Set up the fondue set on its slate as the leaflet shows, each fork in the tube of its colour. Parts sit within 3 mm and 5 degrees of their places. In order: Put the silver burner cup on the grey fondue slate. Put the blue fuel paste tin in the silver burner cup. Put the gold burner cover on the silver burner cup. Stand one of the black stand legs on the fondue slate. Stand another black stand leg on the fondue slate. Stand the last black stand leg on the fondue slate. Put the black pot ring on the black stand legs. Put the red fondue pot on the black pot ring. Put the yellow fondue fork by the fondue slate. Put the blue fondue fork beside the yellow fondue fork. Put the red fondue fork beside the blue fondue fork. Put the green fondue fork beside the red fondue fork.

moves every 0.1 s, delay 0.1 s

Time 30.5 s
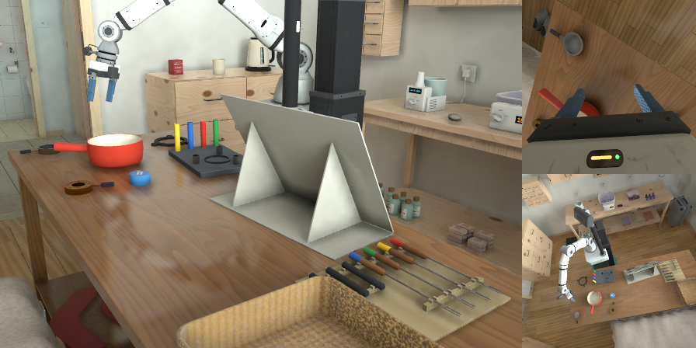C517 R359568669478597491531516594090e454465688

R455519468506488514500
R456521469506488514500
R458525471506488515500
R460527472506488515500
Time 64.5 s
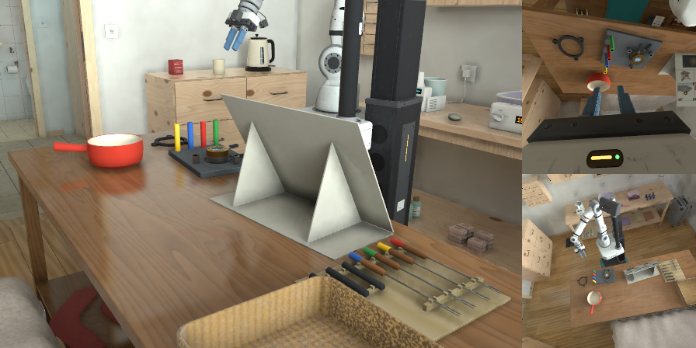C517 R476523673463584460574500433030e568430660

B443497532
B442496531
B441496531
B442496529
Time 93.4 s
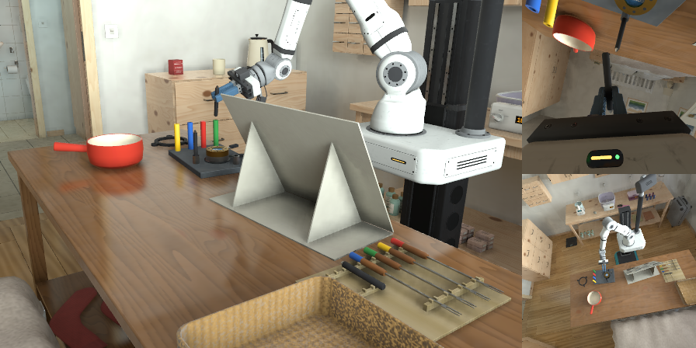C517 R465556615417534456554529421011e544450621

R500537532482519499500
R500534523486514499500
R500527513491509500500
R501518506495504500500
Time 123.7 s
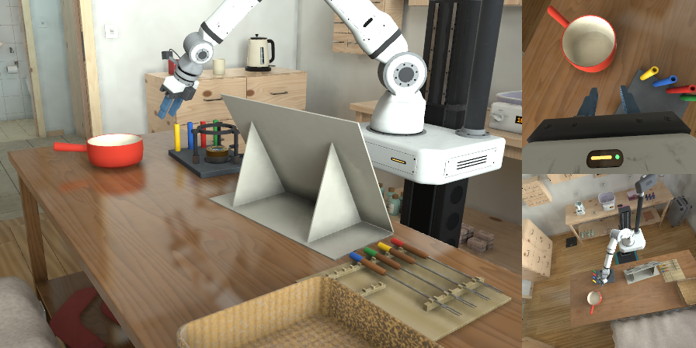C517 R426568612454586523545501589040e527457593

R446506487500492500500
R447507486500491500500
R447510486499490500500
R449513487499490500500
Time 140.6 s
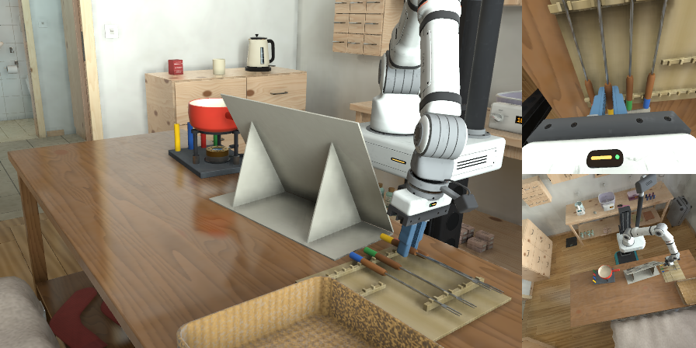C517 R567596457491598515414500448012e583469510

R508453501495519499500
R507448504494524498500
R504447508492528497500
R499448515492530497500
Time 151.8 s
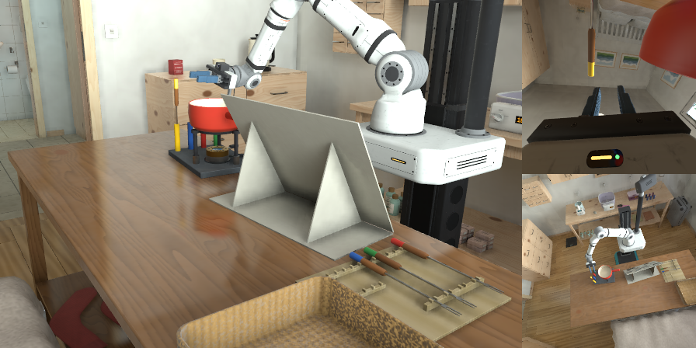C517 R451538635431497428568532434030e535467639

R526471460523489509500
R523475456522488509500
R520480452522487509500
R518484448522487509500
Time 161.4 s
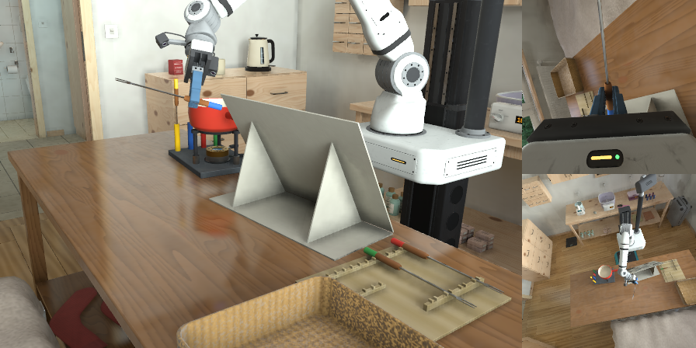C517 R460541524495575434481564574012e540447577

R480486550491519492500
R480486551491518491500
R480486552491518491500
R481486552490518492500
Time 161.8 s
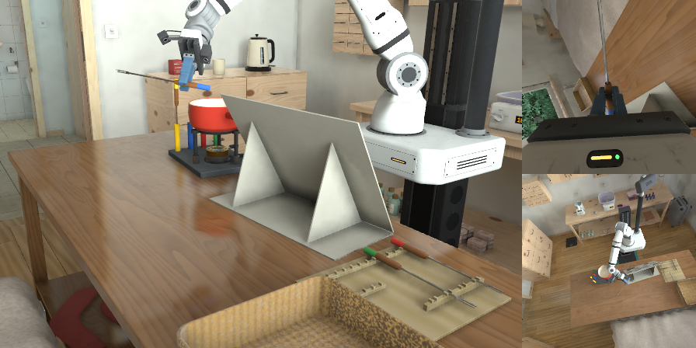C517 R453535543486567427506574567012e540447585

R483486552490518492500
R484487552489518492500
R484487553488518492500
R485487554488518491500
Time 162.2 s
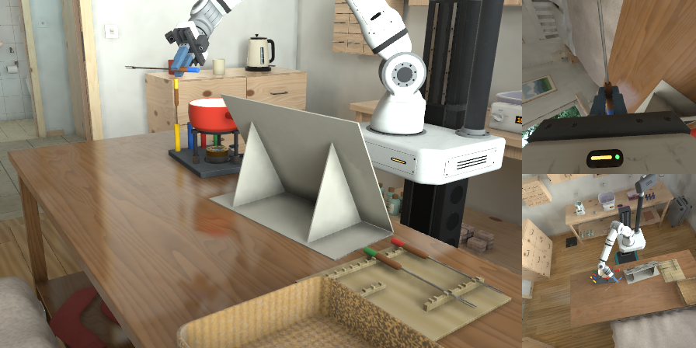C517 R445529569471556422535582546012e540447599

R486487554488517491500
R487488553487517492500
R487488554485517492500
R488489555484517491500
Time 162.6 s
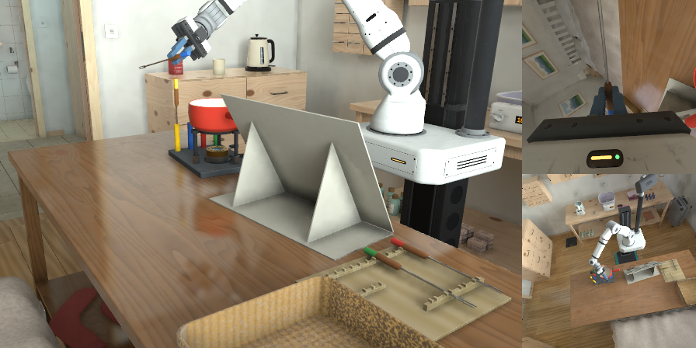C517 R439523592458545421554582518012e539450609

R489489556483517491500
R491490556482517491500
R493491556480517490500
R494494555478517489500
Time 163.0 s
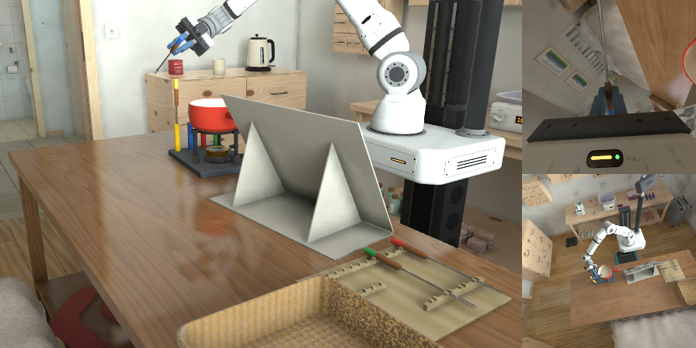C517 R436519613445533423565575486012e538453618

R496497553476517490500
R499500550473516490500
R502504544471514490500
R505510536470512490500
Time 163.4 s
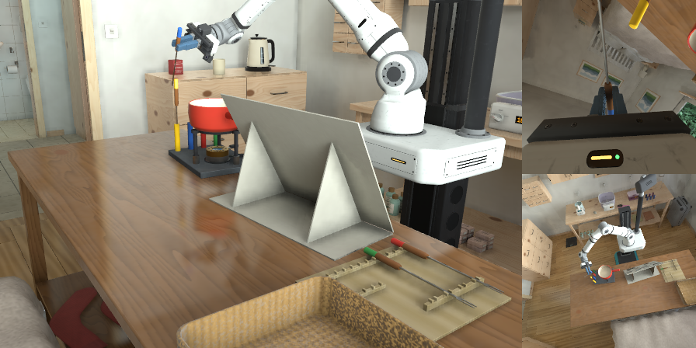C517 R435519638430512430566546441012e538460631

R508516525470509491500
R510521514471506492500
R510524506476503493500
R508524502483501496500
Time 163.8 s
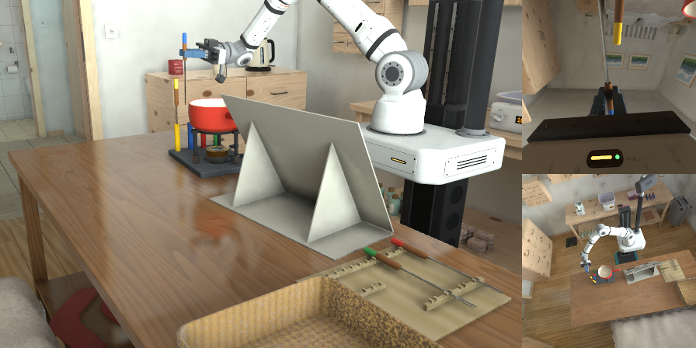C517 R438526645423494436563512423012e536466637

R505519500490500498500
R502513499495500499500
R501507499
hold
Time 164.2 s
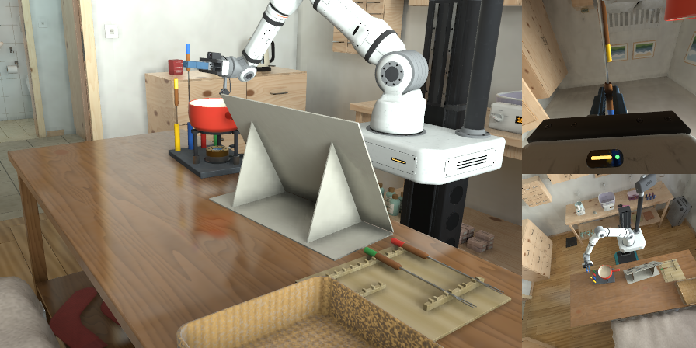C517 R440534645423488438563500422012e533472641

hold
hold
R500501499
R500503498501500499500
R499505498
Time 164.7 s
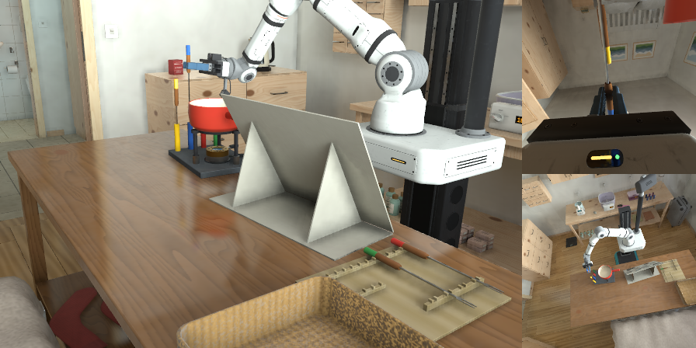C517 R440534645423489438563500422012e533472641

R499505499
R500506500
R500506500
R500505500
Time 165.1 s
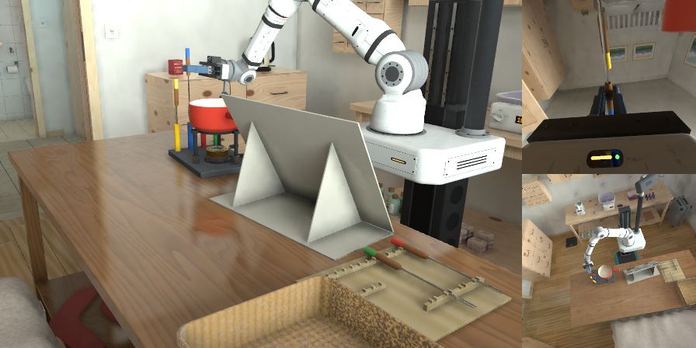C517 R440537645423489437563500422012e532473641

R500504500
hold
hold
hold
R500504500
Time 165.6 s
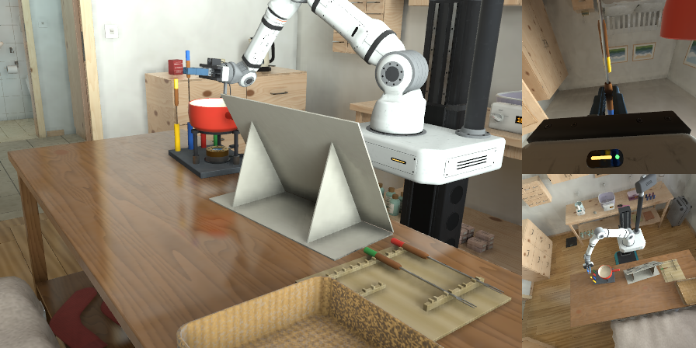C517 R440538645423489437563500422012e531474641

R500510500
R500518500
R500525500
R500530500
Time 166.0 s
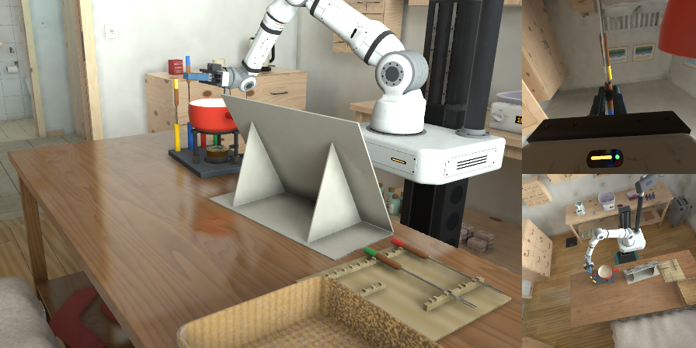C517 R440545645423489437563500422012e529478643

R500531500
R500528500
R500523500
R500515500
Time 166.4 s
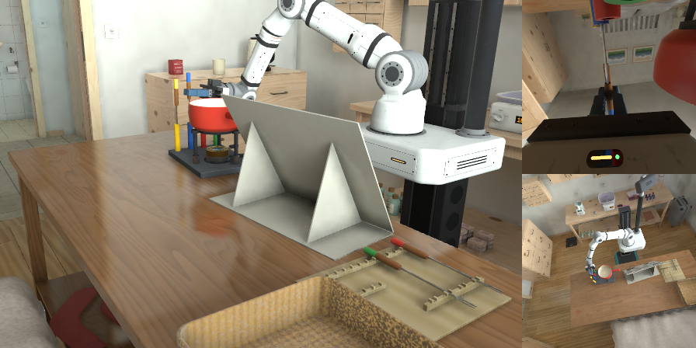C517 R440557645423489437563500422012e526487646

R500508500
hold
hold
R500501500500500500518
hold
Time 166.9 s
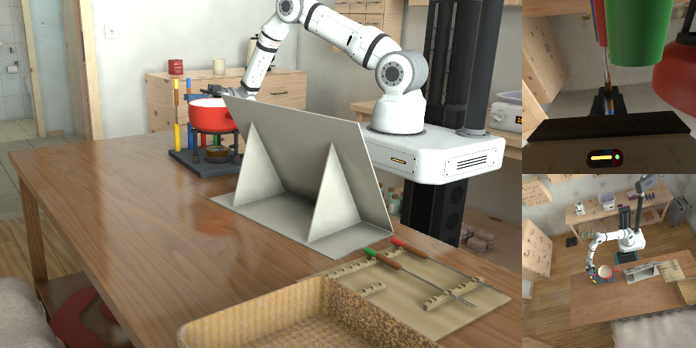C517 R440559645423489438563500422012e525489647

hold
hold
hold
hold
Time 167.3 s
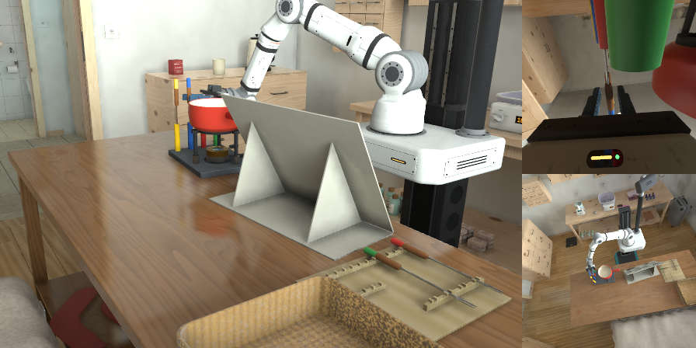C517 R440559645423489437563500422030e525489647

hold
hold
R503498502
R506496505
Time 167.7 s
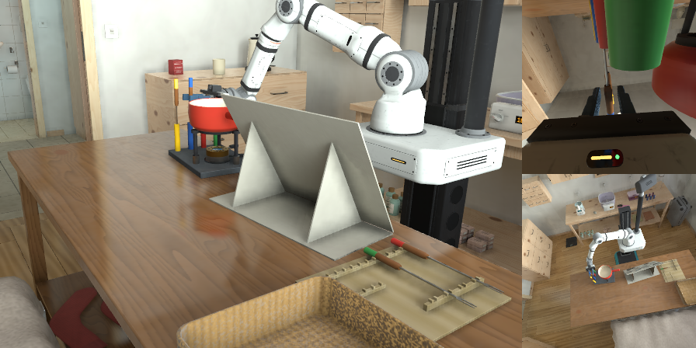C517 R440559645423489437563500422030e525488647

R512492507501498499500
R518488507501494498500
R526485503503488497500
R533485497505481495500
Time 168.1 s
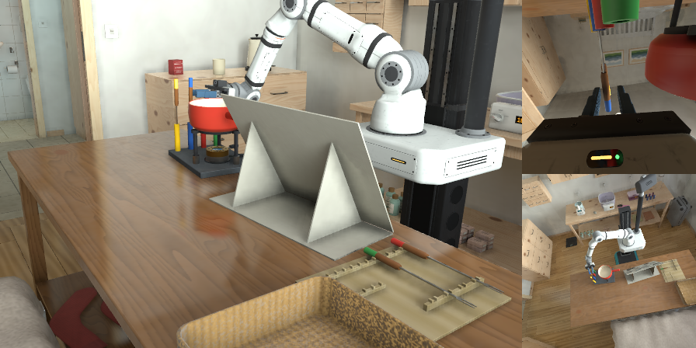C517 R448555647428492431570500428030e530484649

R539486486508473493500
R543488475510468493500
R546490467512466495500
R547492463512465497500
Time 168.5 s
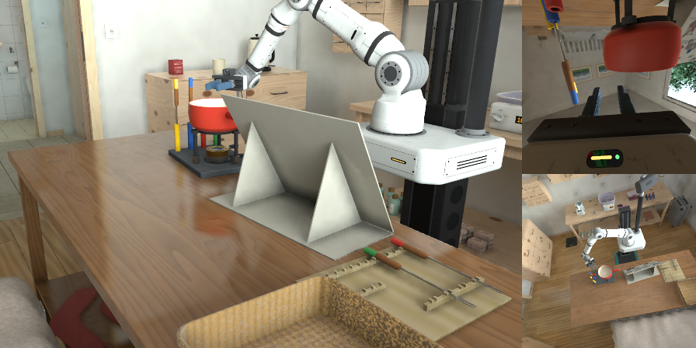C517 R464550640458507409591499458030e533479648

R547494460512466498500
R546495458511467500500
R545496457510468501500
R544498457510470502500
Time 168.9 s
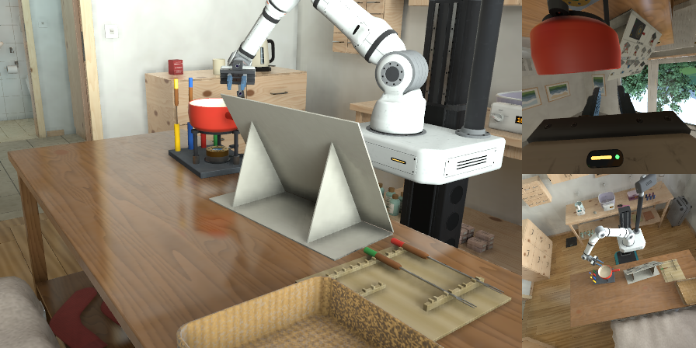C517 R486547621510525404599501511030e533468636

R542499457509471504500
R542500457509471505500
R541501457508471505500
R540501458507472505500
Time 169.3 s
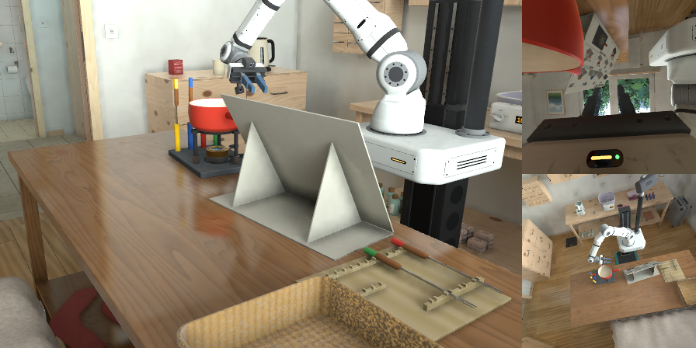C517 R504547602546539420586503550030e534457619

R538502458506473505500
R538502458506473506500
R537503458505473507500
R537503458504474507500
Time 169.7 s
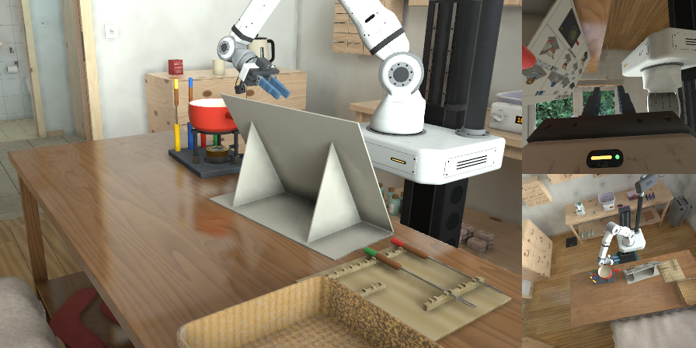C517 R518548587566548443564503577030e537451606

R535504459503474507500
R535504459503474507500
R534504459502474507500
R533505458502475508500
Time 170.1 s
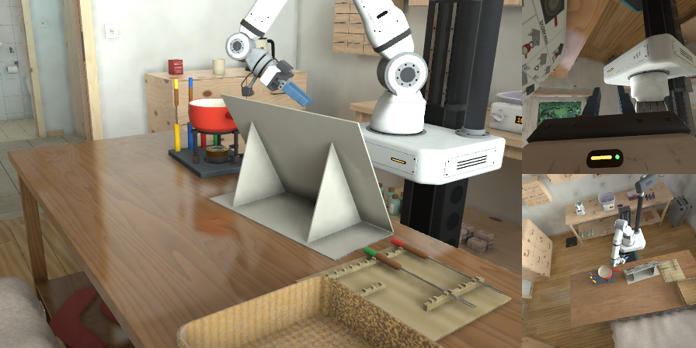C517 R534550567578559478524504597030e547443584

R532506458501475508500
R532507458500475508500
R531507458499474508500
R531507458499474508500
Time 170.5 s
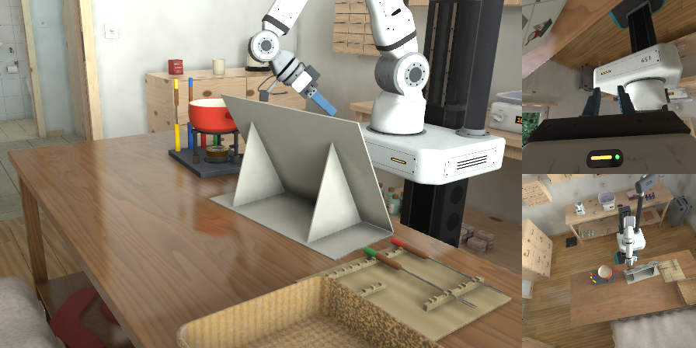C517 R547553549572568509485503599030e557440569

R530508457498474507500
R529510456497474507500
R528511456496474507500
R527511455495473507500
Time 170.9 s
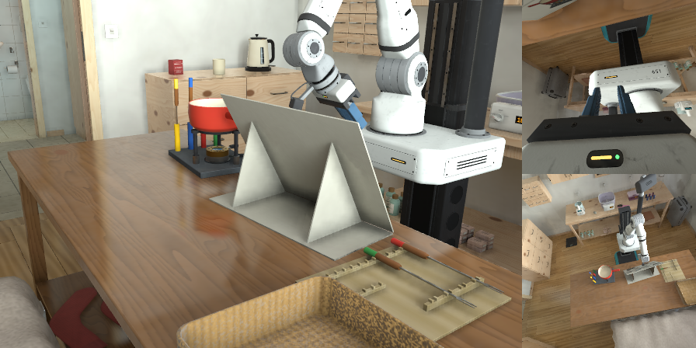C517 R558556533558575530452502587030e564440559

R527512455494473507500
R525514454493472507500
R524516453492471506500
R522518452492471506500
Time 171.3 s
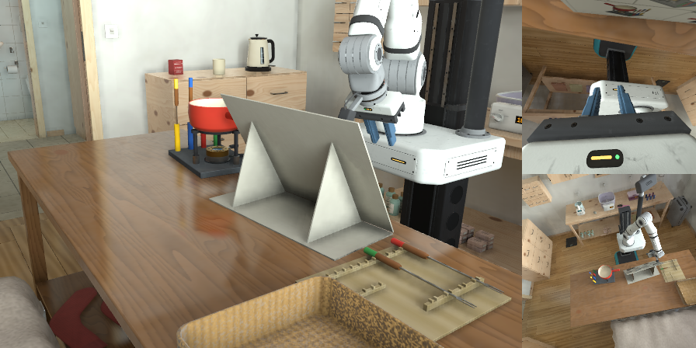C517 R568562513534584543420501560030e573442545

R520520451491470505500
R518521450490468504500
R515524450488467503500
R511527449487467501500
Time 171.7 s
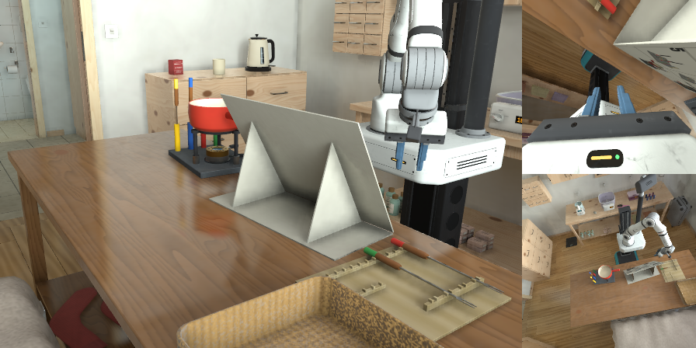C517 R577572490504592540401500511030e585450529

R505530450487466499500
R499532452487466498500
R495532458488469498500
R492530464490473497500
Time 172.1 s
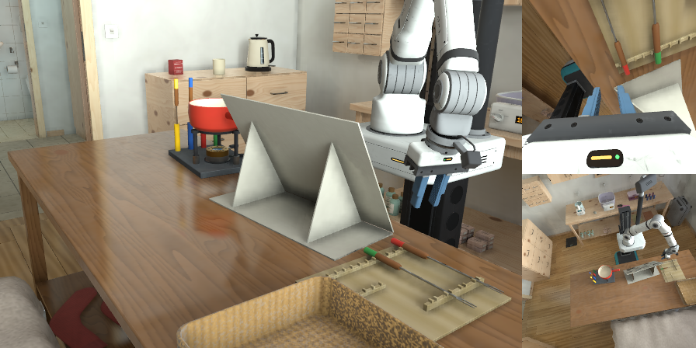C517 R577585470491597522407500463030e589459519

R492522474493480497500
R493514484495487498500
R495507492497494499500
hold
